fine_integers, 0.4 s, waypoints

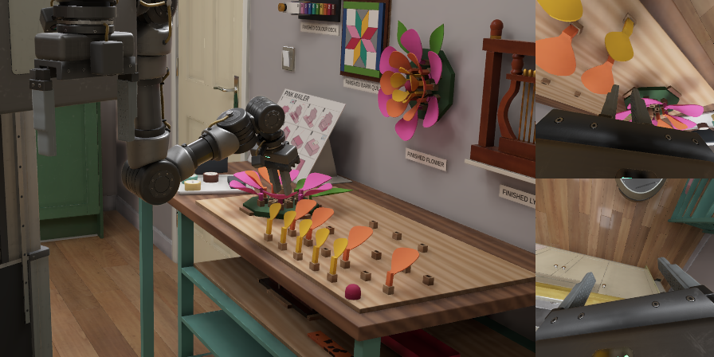R 505 -278 1260, 0 0 -100, 0 100 0, 110. L 148 647 964, 0 39 -92, -100 3 2, 22. Base. Camera 1203 -893 1432, -57 79 -23, 81 59 2
50454,-27831,126046,-4,-31416,-3,11000,14834,64695,96387,-19665,20436,4187,2150,0,0,0

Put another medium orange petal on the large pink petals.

50478,-27819,126049,-5,-31414,-8,11000,17482,62854,92202,-15449,24286,2335,2150,0,1,-1
